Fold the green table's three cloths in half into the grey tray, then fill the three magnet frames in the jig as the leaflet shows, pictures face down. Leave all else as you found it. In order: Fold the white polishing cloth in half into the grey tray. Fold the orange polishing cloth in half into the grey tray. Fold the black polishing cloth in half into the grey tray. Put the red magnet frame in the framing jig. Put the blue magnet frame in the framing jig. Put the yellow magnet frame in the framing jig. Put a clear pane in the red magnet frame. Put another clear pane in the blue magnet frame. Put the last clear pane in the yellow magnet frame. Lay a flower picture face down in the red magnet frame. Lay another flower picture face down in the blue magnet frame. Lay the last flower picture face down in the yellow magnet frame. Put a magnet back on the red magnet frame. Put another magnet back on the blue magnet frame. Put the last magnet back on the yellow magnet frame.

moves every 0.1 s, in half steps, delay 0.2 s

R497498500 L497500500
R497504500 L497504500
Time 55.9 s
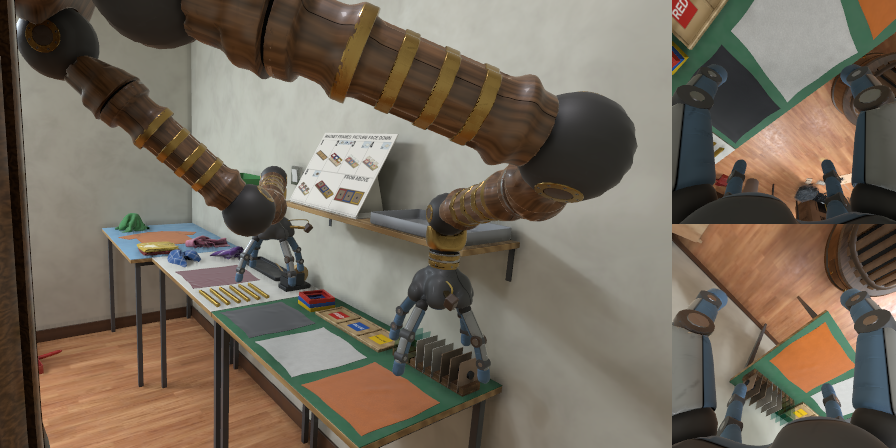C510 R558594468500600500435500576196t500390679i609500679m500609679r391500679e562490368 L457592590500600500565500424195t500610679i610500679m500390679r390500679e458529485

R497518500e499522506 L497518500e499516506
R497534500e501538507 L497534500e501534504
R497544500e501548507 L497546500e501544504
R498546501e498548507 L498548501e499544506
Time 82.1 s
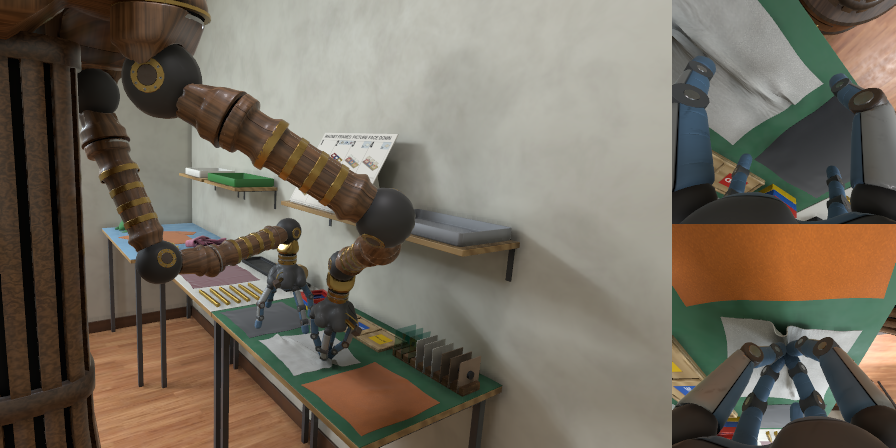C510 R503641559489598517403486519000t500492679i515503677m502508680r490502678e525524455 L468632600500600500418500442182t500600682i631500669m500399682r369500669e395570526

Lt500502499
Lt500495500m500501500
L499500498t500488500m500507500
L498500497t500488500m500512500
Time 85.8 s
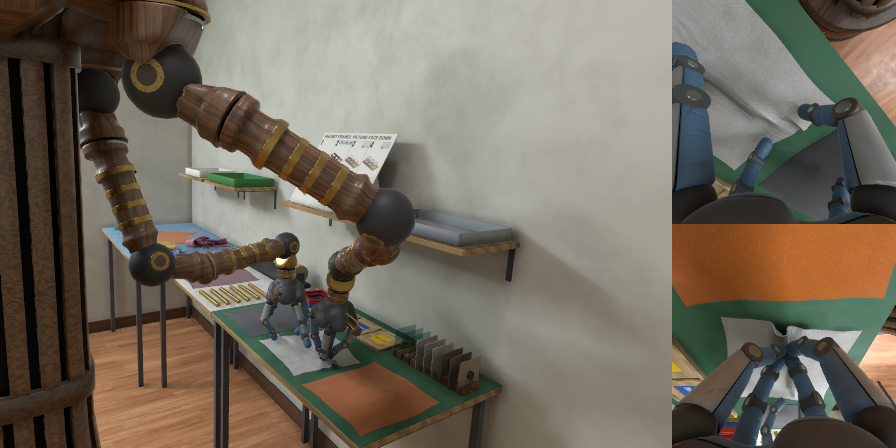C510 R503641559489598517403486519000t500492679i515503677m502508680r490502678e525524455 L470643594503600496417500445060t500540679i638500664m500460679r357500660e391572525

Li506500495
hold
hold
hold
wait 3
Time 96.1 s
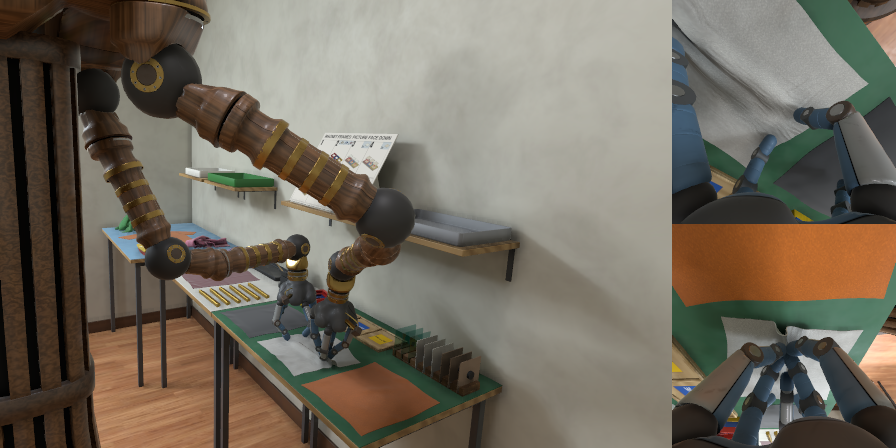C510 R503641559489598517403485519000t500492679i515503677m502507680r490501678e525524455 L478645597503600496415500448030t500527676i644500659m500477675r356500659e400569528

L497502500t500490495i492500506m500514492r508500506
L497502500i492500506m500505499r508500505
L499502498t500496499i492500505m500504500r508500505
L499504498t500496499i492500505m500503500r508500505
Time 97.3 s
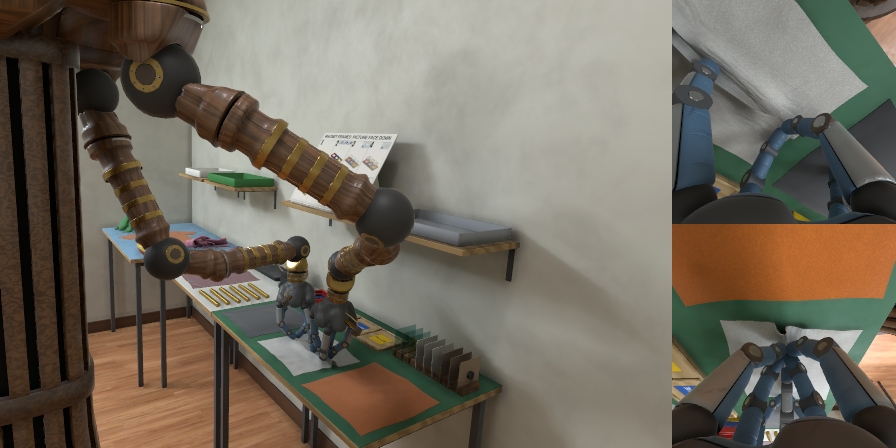C510 R503641558489598517403486519000t500492679i515503677m502507680r490501678e525524455 L478645597502600497415500448000t500508675i619500675m500492674r374500672e400569528

Lt500505503i512500493m500496503r492500495
L496506498i510500493m500495503r491500494
L496506498i508500494r491500495
Lt500505503i507500495m500495503r493500495
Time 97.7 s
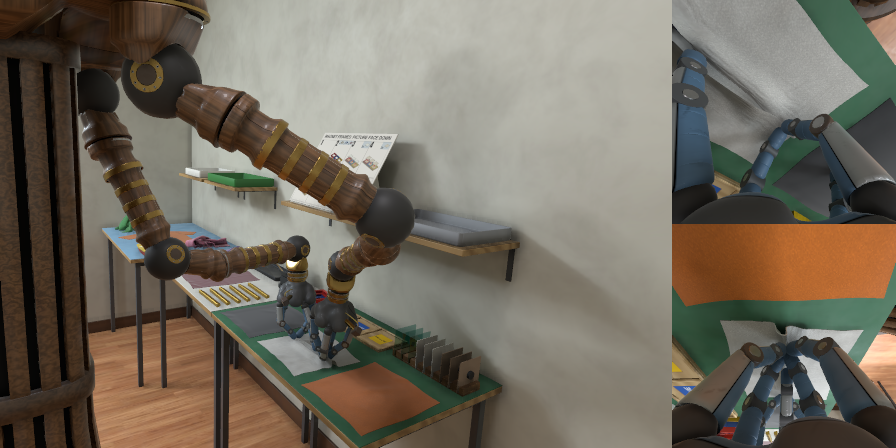C510 R503641559489598517403485519000t500492679i515503677m502507680r490501678e525524455 L478645597503600496415500448000t500508675i632500669m500492675r369500668e400569529

Li505500496r495500497
Li504500497r496500497
hold
Li503500498r495500496
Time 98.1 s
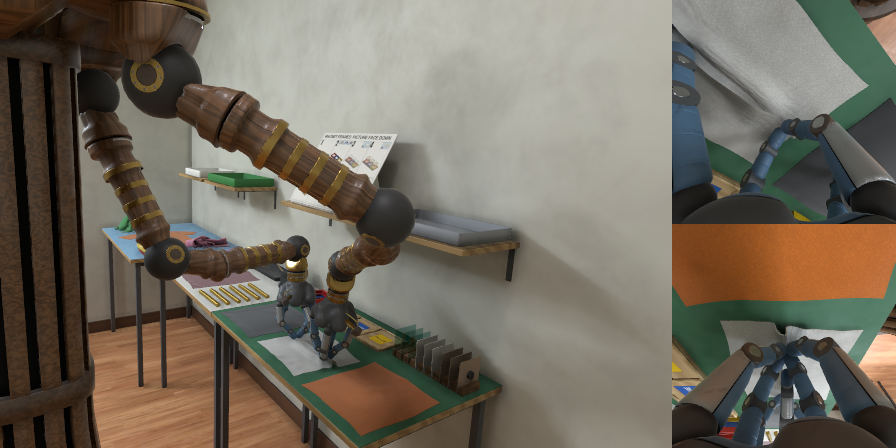C510 R503641559489598517403486519000t500492679i515503677m502507680r490501678e525524455 L478645597503600496415501448000t500508675i640500662m500492675r361500664e400569529

hold
hold
Lt500502501i501500499m500500501
Lt500495497i498500501m500510494r502500501
Lt500487492i495500504m500521486r505500504
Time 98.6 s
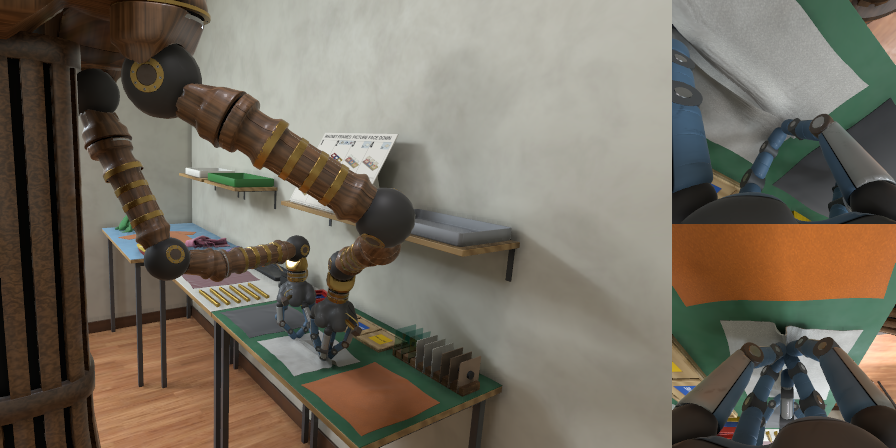C510 R503641559489598517403486519000t500492679i515503677m502507680r490501678e525524455 L478645597503600496415501448000t500508675i643500660m500492675r357500660e399569529

Lt500483489i492500506m500526481r507500506
L497504500i492500506r506500504
Li492500506r505500503
Li492500505m500524482r504500503
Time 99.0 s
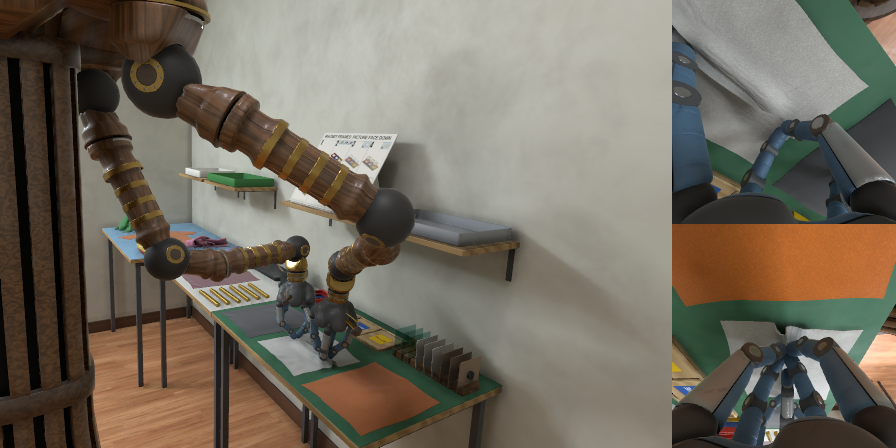C510 R503641558489598517403486519000t500492679i515503677m502507680r490501678e525524455 L478645597503600496415501448000t500507675i636500666m500494674r366500667e399569529

Li492500505r508500505
Li492500505r507500504
Li492500505r503500502
Li492500504r505500503
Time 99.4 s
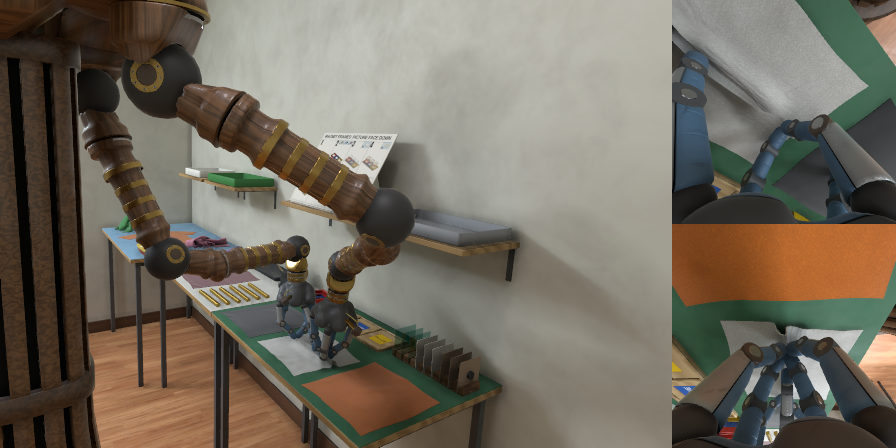C510 R503641558489598517403486519000t500492679i515503677m502507680r490501678e525524455 L478645597503600496415500448000t500507675i627500672m500494674r371500671e400569529

Lr506500503
Lr504500502
Li496500501r505500503
R497496500 L497500500r507500504
R497494500 L497496500
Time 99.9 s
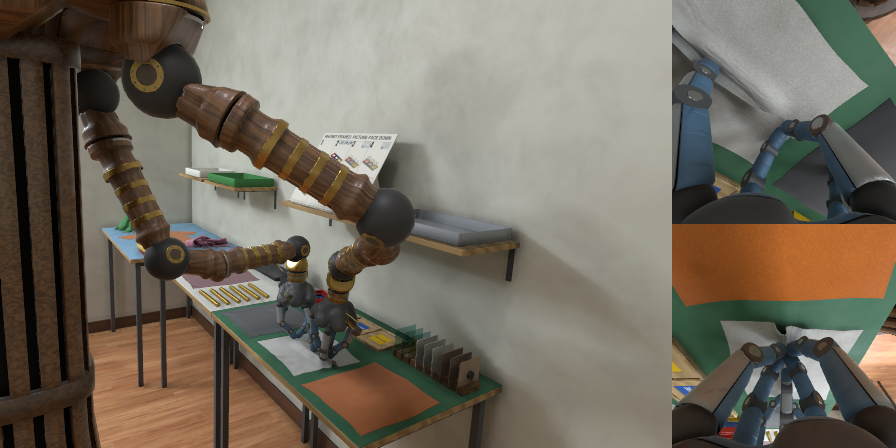C510 R503641559489598517403486519000t500492679i515503677m502507680r490501678e525524455 L478645597503600497415500448000t500507675i618500676m500494674r372500671e399569528

R498492501 L496492498r505500503
R497490500 L496486498r505500502
R497488500 L497482500r503500501
R499488498 L497478500r503500501
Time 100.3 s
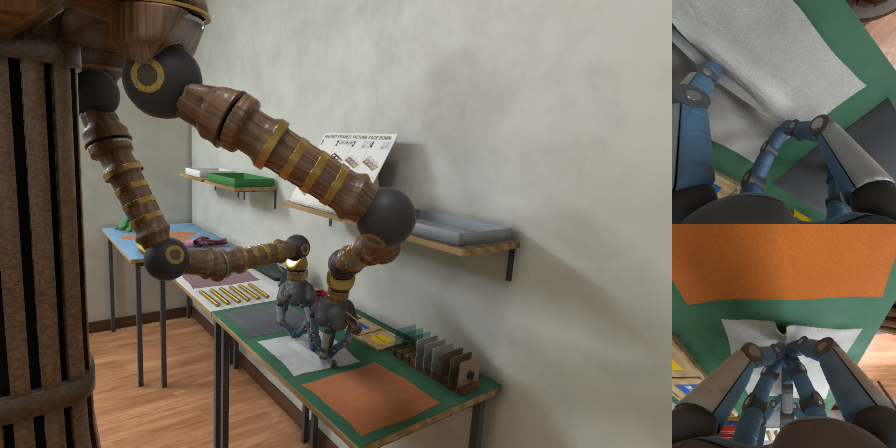C510 R503640559489598517403485519000t500492679i515503677m502507680r490501678e526523455 L478644597503600496415500448000t500507675i615500677m500494674r378500675e399569528

R499488498 L497478500t500506504i516500492m500493505r489500493
R497492500 L497484500497500500500t500502504i531500481m500497505r474500482
hold
Lt500497501m500502502
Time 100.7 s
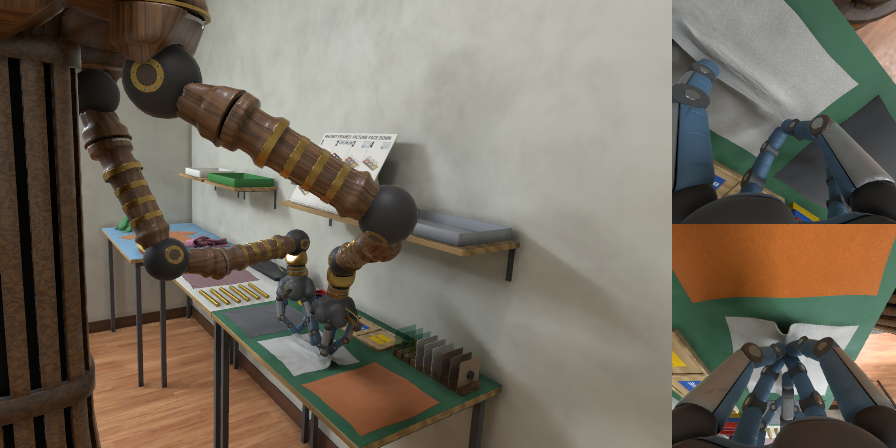C510 R503638558489598517403486519000t500492679i515503677m502507680r490501678e526522454 L477640597503600495415500448000t500510678i630500669m500491677r369500669e400569528

Lt500496498i504500496m500506497r496500496
R497498500 L497498500t500500499m500502498r499500499
L496496498t500512500m500486500
L496496498503500500500t500531503i501500499m500473501
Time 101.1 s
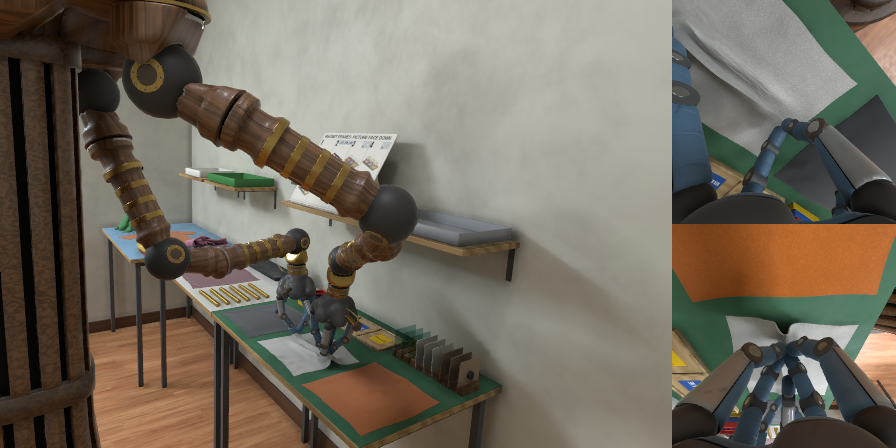C510 R503638559489598517403485519000t500492679i515503677m502507680r490501678e526522454 L478640597503600495415500448000t500509679i645500658m500492679r355500658e400568528

L493496498504500502500t500528501m500469501
L493496498t500518499m500475500
L495496496501500502500t500510498
L495496496504500502500
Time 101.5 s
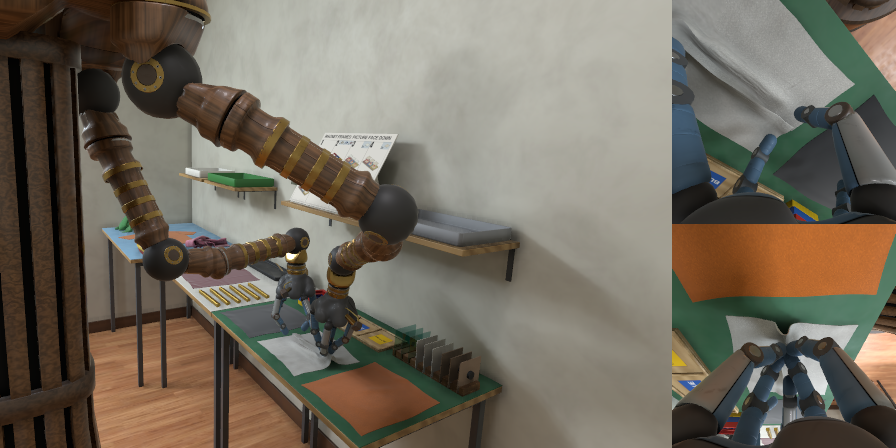C510 R503638558489598517403485519000t500492679i515503677m502507680r490501678e526522454 L477639597502600497415500448055t500538680i646500657m500463679r354500657e399569527

hold
L494498499
hold
hold
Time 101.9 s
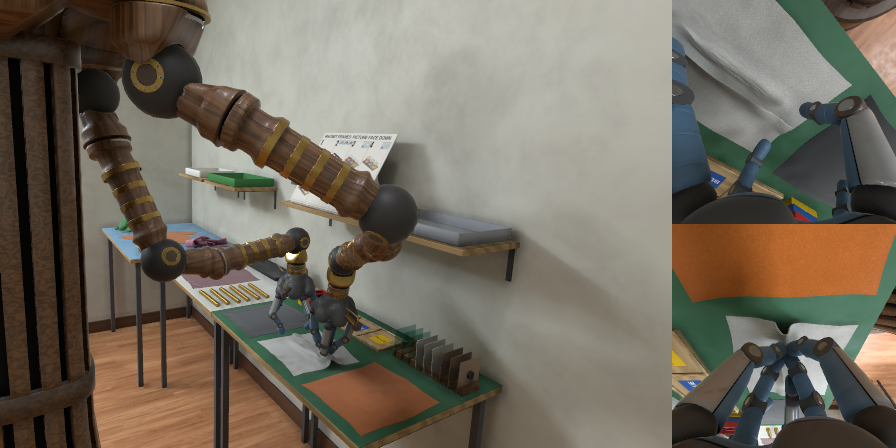C510 R503638558489598517403485519000t500492679i515503677m502507680r490501678e526522454 L476638596501600499415500448067t500544679i646500657m500456679r354500657e398569527

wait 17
L497502500
L497506500
L497510500
L498512501
